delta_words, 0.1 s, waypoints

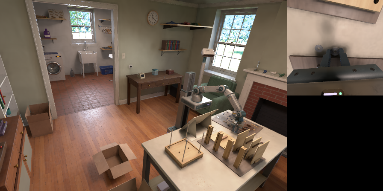R 1081 1029 1389, -1 100 0, -69 0 72, 24. Base. Camera 1062, 2 42 91, 100 -5 0

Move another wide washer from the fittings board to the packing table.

R down 6 tipaway 0 close 6
